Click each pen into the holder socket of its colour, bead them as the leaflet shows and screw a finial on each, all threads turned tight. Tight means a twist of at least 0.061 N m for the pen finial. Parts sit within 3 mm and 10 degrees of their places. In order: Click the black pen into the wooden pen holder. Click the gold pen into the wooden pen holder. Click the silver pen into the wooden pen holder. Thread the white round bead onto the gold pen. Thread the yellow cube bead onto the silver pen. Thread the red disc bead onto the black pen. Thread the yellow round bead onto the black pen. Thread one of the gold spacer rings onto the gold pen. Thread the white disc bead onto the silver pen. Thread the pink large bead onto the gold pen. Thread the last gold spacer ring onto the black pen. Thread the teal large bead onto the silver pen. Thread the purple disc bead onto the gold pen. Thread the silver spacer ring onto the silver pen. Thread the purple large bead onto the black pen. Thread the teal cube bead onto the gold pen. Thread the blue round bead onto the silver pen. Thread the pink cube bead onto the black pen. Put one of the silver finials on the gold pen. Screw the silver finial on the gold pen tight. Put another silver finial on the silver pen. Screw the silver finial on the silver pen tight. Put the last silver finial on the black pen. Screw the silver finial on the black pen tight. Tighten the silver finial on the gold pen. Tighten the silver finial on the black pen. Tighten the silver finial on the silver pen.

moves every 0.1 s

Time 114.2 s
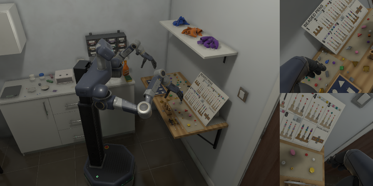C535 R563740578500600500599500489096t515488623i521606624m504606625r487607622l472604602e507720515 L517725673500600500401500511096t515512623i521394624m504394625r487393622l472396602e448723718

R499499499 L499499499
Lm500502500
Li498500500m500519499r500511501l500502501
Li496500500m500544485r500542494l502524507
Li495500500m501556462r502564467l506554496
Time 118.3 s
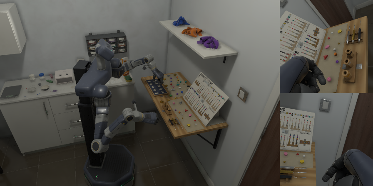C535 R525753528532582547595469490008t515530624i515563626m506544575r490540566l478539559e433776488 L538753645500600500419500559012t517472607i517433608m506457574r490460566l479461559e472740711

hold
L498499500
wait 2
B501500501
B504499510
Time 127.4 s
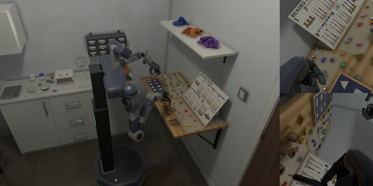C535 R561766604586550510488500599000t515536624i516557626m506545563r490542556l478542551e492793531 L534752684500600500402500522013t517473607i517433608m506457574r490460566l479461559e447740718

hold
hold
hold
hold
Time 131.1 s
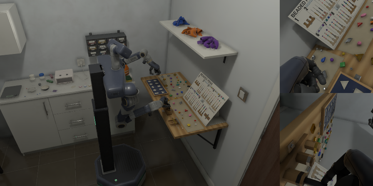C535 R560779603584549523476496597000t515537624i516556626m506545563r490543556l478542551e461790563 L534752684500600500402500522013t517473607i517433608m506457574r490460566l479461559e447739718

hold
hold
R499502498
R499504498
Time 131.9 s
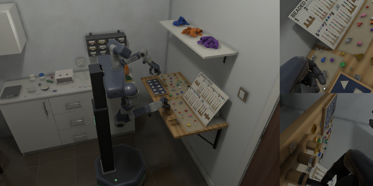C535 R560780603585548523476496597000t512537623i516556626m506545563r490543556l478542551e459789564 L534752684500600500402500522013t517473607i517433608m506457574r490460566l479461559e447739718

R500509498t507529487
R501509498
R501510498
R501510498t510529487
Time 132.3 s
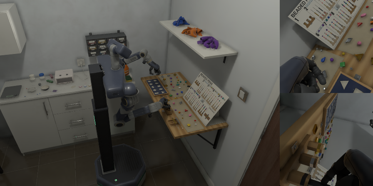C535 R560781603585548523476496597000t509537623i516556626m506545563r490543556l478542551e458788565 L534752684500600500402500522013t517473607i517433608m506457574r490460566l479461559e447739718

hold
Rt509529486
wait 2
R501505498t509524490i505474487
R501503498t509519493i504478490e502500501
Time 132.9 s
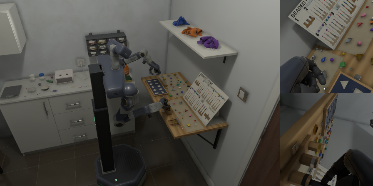C535 R560781603585548523476495597000t509537623i516556626m506545563r490543556l478542551e458788565 L534752684500600500402500522013t517473607i517433608m506457574r490460566l479461559e447740718

R501502498t508516495i503481492
R500501498t508514496i503483493
R500500498t507513496i503485494
R500499498t506512497i502486495
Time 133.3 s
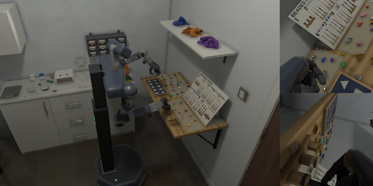C535 R560781603584549523476496597000t510536623i516557626m506545563r490543556l478542551e459789565 L534752684500600500402500522013t517473607i517433608m506457574r490460566l479461559e447739718

R500498498t506511497i502487495
R500497498t505511497
R500496498t504510497i502488496
R500496498
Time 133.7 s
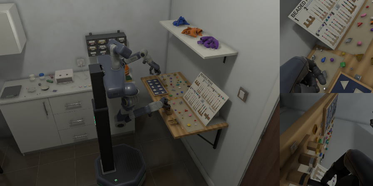C535 R560780603584549523476496597000t512536624i517557626m506545563r490543556l478542551e460789564 L534752684500600500402500522013t517473607i517433608m506457574r490460566l479461559e447739718

hold
Rt501510497
hold
Ri502488496
R499500499500500500500t500509497
hold
R499499498
hold
R499500499
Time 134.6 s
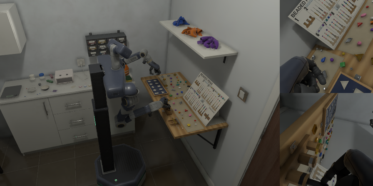C535 R560780603584550523476497597000t513536624i517557626m506545563r490543556l478542551e460789564 L534752684500600500402500522013t517473607i517433608m506457574r490460566l479461559e447739718

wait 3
Rt499509497i501489496
Rt500505499i501495499
Rt501500500i500501500
Rt500498500i500502500
Rt500497500i499503500
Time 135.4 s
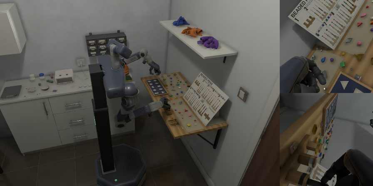C535 R560780603584549523476497597002t512534624i517558626m506545563r490543556l478542551e460789564 L534752684500600500402500522013t517473607i517433608m506457574r490460566l479461559e447739718

Rt500496500i500503500
Rt501496500i499506499m500499503r500499502l500499502
Rt502498500i499504499m500498504r500499504l501498503
Rt502499500m500499507r500497505l501498506
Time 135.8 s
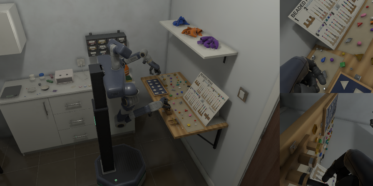C535 R560780603584549523476497597008t513530624i516563625m506544565r490542558l478541553e460789564 L534752684500600500402500522013t517473607i517433608m506457574r490460566l479461559e447739718

Rr500499506l500499505
Rt501500500r500500504
Rm500500502r500501503l500500502
Rm500500502r500500502
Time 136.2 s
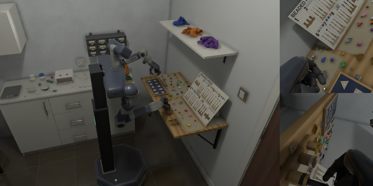C535 R560780603584549523476497597008t514530624i515564625m506543571r490541565l478540558e460789564 L534752684500600500402500522013t517473607i517433608m506457574r490460566l479461559e447739718

Rm500500502r500500502l500500501
Rm500500502l500500501
Rm500500503r500500501
R495497497t501503499i500497499m500500502
R488493494t501507498i501493498m500500499r500500498l501500498
R485492491502501502500t501502500i500498500m500501500r500499500l501500500
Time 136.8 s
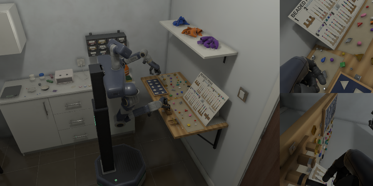C535 R558779602584549523476497597004t515533623i516561624m507543574r490541565l478540559e458788565 L534752684500600500402500522013t517473607i517433608m506457574r490460566l479461559e447739718

R487494487505504505500t500504499i500496499m500500498r500500499l501500499
R494497484507506509500t501505499i501495499m500500497r500500497l500500498
R501500483509508512500t500496501i500503501m500500501r500500501l500500501e507499509
R506501483510509513500i499505502e511501508
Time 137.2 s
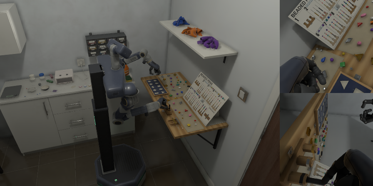C535 R555778596579557521485484598000t516537623i516557624m507543571r490540563l479540557e456786569 L534752684500600500402500522013t517473607i517433608m506457574r490460566l479461559e447739718

R506501484510509513500m500500502r500500502l500500502e513503504
R506501485509509512500m500500501r500500501e513504501
R506501486509509512500e513504500
R506502486510509513500
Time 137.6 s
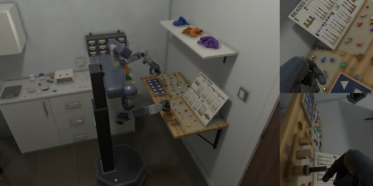C535 R558779590570569520503469595008t515530624i515563626m507543574r490540566l479539559e462788571 L534752684500600500402500522013t517473607i517433608m506457574r490460566l479461559e447739718

R505502486510509513500
R505501486510509512500
R506501486510509512500
R506501486510508512500
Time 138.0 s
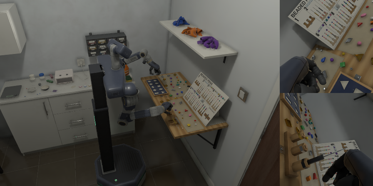C535 R560780585558578523523458588008t515530624i515563626m507543574r490540566l479539559e467790569 L534752684500600500402500522013t517473607i517433608m506457574r490460566l479461559e447739718

R505502486509508512500
R505502486509509513500
R506502486510509513500
R506502486510509512500e508506481
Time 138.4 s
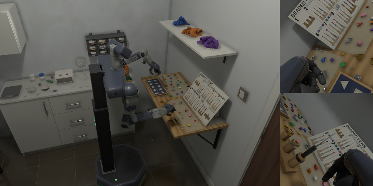C535 R562781579545585528543452577008t515530624i515563626m507543574r490540566l479539559e472792563 L534752684500600500402500522013t517473607i517433608m506457574r490460566l479461559e447739718

R505502486510509512500e506505479
R505501486510509512500e506505478
R506502485510509512500e507504479
R506502486510509512500e507502481
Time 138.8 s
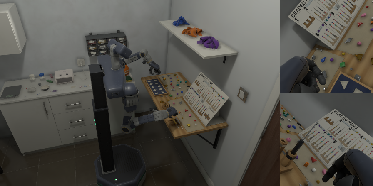C535 R565782574533588536562452562008t515530624i515563626m507543574r490540566l479539559e475794554 L534752684500600500402500522013t517473607i517433608m506457574r490460566l479461559e447740718

R506502485509509513500e507501483
R506502485509508513500e508502483
R506503484510509512500e507502483
R506504483510509512500e505501483
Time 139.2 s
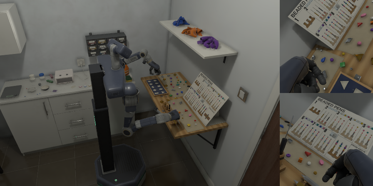C535 R567783567521587545578458546008t515530624i515563626m507543574r490540566l479539559e478795546 L534752684500600500402500522013t517473607i517433608m506457574r490460566l479461559e447740718

R506503484510508512500e506500483
R507506485509508511500
R507511489508507510500
R506515495505505507500
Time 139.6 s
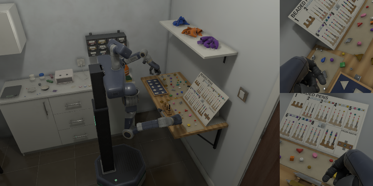C535 R570786562512583555589467531008t515530624i515563626m507543574r490540566l479539559e480795541 L534752684500600500402500522013t517473607i517433608m506457574r490460566l479461559e447739718

R503516503
R501512505
R500504503
hold
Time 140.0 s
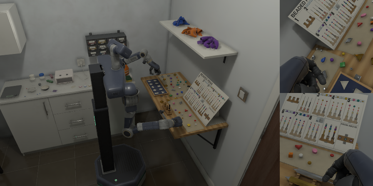C535 R572791563511582556591469529008t515530624i515563626m507543574r490540566l479539559e479795544 L534752684500600500402500522013t517473607i517433608m506457574r490460566l479461559e447739718

hold
R499500499
R499502500
R499504502500501500500
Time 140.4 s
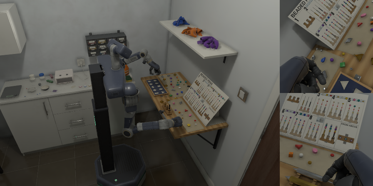C535 R572792564511582556591469529008t515530624i515563626m507543574r490540566l479539559e479795544 L534752684500600500402500522013t517473607i517433608m506457574r490460566l479461559e447739718

R499507504500502500500
R499508506500502500500
R499509506
R500509505
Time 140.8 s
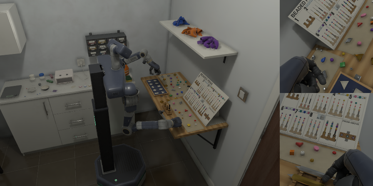C535 R571796566512582555591469527008t515530624i515563626m507543574r490540566l479539559e477795550 L534752684500600500402500522013t517473607i517433608m506457574r490460566l479461559e447739718

R500507504
R500505503500501500500
hold
hold
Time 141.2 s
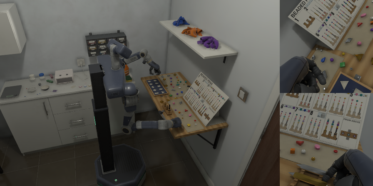C535 R572797568512582555592469526007t516531624i515563626m507543574r490540566l479539559e476794553 L534752684500600500402500522013t517473607i517433608m506457574r490460566l479461559e447739718

hold
R501501500t499503501i500495500
R502501501t500504501i501494500
Rt499504500i501493500
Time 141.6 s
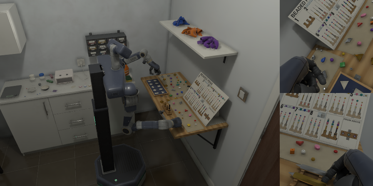C535 R572797568512582555592469526002t516534625i516559626m507543574r490540566l479539559e476794552 L534752684500600500402500522013t517473607i517433608m506457574r490460566l479461559e447739718

Rt499506500i500498500
Rt499504499i500499499
Rt500506498i501492497
Rt501509496i503485495m500500497r500500497l500500498
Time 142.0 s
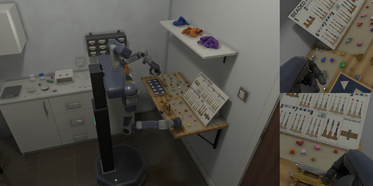C535 R572798568512582555592469526000t515536624i516558626m507543574r490540566l479539559e476794552 L534752684500600500402500522013t517473607i517433608m506457574r490460566l479461559e447740718

R500501499t501513495i503482494
Rm500500497r500500497l501500497
Rt501514495i502485494m500500497r500500497
R499499499m500500497r500500497l501501498
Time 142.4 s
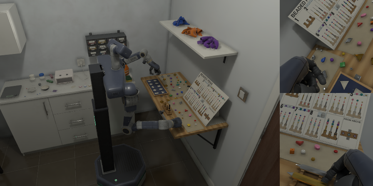C535 R573798568512582555592469526000t516536624i516557626m507544570r490540562l479540556e476794552 L534752684500600500402500522013t517473607i517433608m506457574r490460566l479461559e447739718

R499492499m500500497r500500497l500500498
R499483500
R500473501498498498500m500500497r500500497l500500498
R501467503495496495500
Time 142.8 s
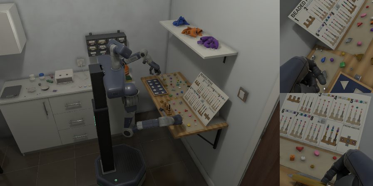C535 R573789568513584553590468528000t515536624i516556625m507544567r490540559l479540554e478795546 L534752684500600500402500522013t517473607i517433608m506457574r490460566l479461559e447739718

R504466507493494492500
R505467511491492489500m500500497r500501498l500501498e520495456
R506469512490492488500
R506472512490492488500
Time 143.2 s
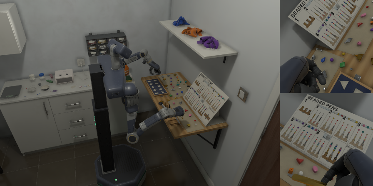C535 R576775573521588543580460544000t515536624i516556625m507544564r491541557l478541552e487793527 L534752684500600500402500522013t517473607i517433608m506457574r490460566l479461559e447740718

R505474513490491488500m500501499r499502499l500501499
R504476514490492488500
R502478517490492488500
R500481519490492488500
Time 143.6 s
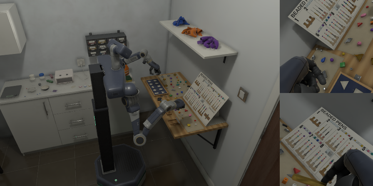C535 R578765580532589532566455560000t515536624i516556625m507545563r490542556l478542551e499787516 L534752684500600500402500522013t517473607i517433608m506457574r490460566l479461559e447740718

R499484521490492488500
R497486522490491488500
R495490523489491488500e521488494
R493494524489492488500e519490497
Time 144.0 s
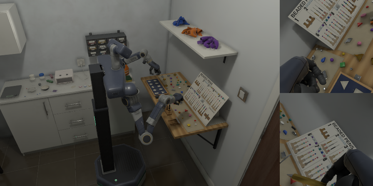C535 R577760590545587522549456575000t515536624i516556625m507545563r490542556l478542551e510782513 L534752684500600500402500522013t517473607i517433608m506457574r490460566l479461559e447739718

R492496524490492488500e518492501
R491497524490492488500
R490499524490492488500
R490500525490491488500
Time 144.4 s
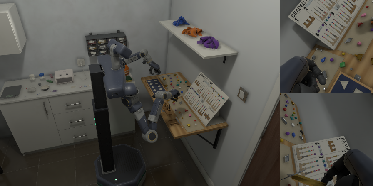C535 R574759600558580515531461587000t515536624i516556625m507545563r490542556l478542551e517779514 L534752684500600500402500522013t517473607i517433608m506457574r490460566l479461559e447740718

R490500525489491488500
R490501524489492488500
R489501524490492489500
R488501525490492489500
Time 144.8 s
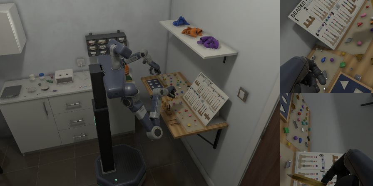C535 R570760611570571511513473595000t515536624i516556625m507545563r490542556l478542551e526775518 L534752684500600500402500522013t517473607i517433608m506457574r490460566l479461559e447739718

R486502525489492488500
R484502524489491488500e520488514
R480503522490491488500t502514496r500501500e517488514
R476504519490492489500
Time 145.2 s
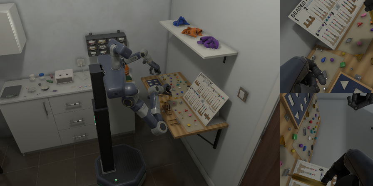C535 R563761622580559509497488599000t516536624i516556625m507545563r490543556l478542551e534771525 L534752684500600500402500522013t517473607i517433608m506457574r490460566l479461559e447739718

R473506515491492490500
R474508511492493491500
R482511506495496494500
R490513502497498497500
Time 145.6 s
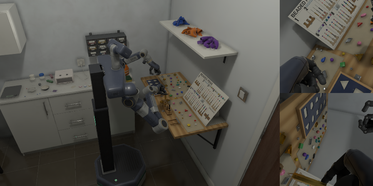C535 R554765627586550511488499599000t516536624i516556625m507545563r490543556l478542551e536770530 L534752684500600500402500522013t517473607i517433608m506457574r490460566l479461559e447739718

R496509500
R499503499
hold
hold
R500500498500499500500
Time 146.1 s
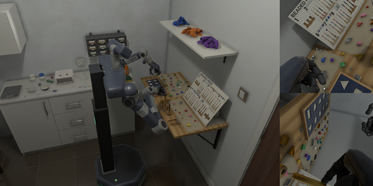C535 R554766627586550511488500599000t516536624i516556625m507545563r490543556l478542551e535771529 L534752684500600500402500522013t517473607i517433608m506457574r490460566l479461559e447739718

R500500498501497500500
R500501498501494499500
R499501497501493499500t502515495i502486495
R499501497501492499500
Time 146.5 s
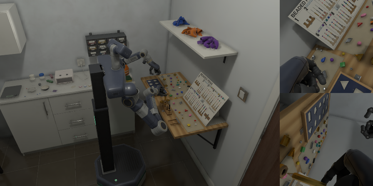C535 R554767627585549517481499598000t516536624i516556625m507545563r490543556l478542551e534770524 L534752684500600500402500522013t517473607i517433608m506457574r490460566l479461559e447740718

R499501498500492499500
R500501498500494500500
R500502498501496500500
R500504498
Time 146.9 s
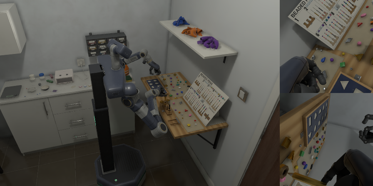C535 R554768626584548525471499596000t516536624i516557626m507545563r490543556l478542551e533768518 L534752684500600500402500522013t517473607i517433608m506457574r490460566l479461559e447740718

R499507499
R499508500
R499507499
R499507499
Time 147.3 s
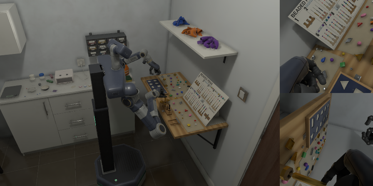C535 R554771626584548526471499596000t516536624i516557626m507545563r490543556l478542551e531770517 L534752684500600500402500522013t517473607i517433608m506457574r490460566l479461559e447739718

R500507499
R499507499
R499506499
R499504499
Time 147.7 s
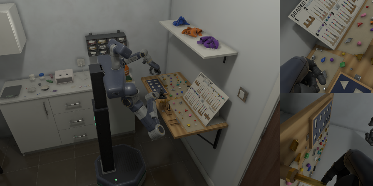C535 R554774626584548526471499596000t516536624i516557626m507545563r490543556l478542551e529771516 L534752684500600500402500522013t517473607i517433608m506457574r490460566l479461559e447739718

hold
hold
hold
R499502499t503522491i504477490
R499505499t504530485i506470484
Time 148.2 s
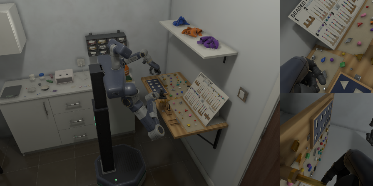C535 R554775626584548526471499596000t516536624i516557626m507545563r490543556l478542551e528772515 L534752684500600500402500522013t517473607i517433608m506457574r490460566l479461559e447739718

R500506499t504531485i506469483
R500506499i506468483
R499505499i506468483
R499504499
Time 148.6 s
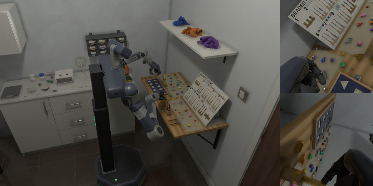C535 R554778626584548526471499596000t516537624i516557626m507545563r490543556l478542551e526773515 L534752684500600500402500522013t517473607i517433608m506457574r490460566l479461559e447739718

hold
R499501499
hold
hold
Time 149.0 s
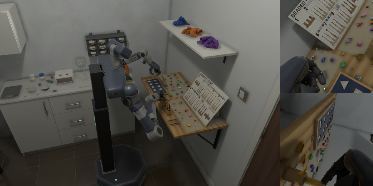C535 R554779626584548526471499596000t516537624i516557626m507545563r490543556l478542551e526773514 L534752684500600500402500522013t517473607i517433608m506457574r490460566l479461559e447739718

hold
R499502499
R499504499
R499504499
R499505499
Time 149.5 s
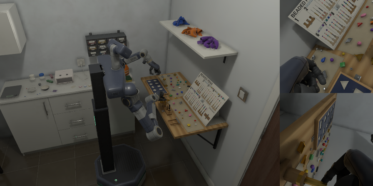C535 R554779626584548526471498596000t515537624i516557626m507545563r490543556l478542551e525773514 L534752684500600500402500522013t517473607i517433608m506457574r490460566l479461559e447739718

R500507499
R500509499
R500509499
R500509499
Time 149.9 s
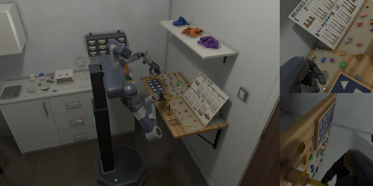C535 R554780626584547527471498596000t512538623i516557626m507545563r490543556l478542551e524774514 L534752684500600500402500522013t517473607i517433608m506457574r490460566l479461559e447739718

R500510499t509530486
R500510499
hold
Rt508530486
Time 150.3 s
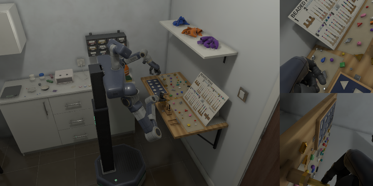C535 R554781626584547527471498596000t511537623i516557626m507545563r490543556l478542551e523774513 L534752684500600500402500522013t517473607i517433608m506457574r490460566l479461559e447740718

hold
hold
R500506500t508524490i505473487
R500504500498500501500t508520492i505477490
R500502499t507517494i503480492
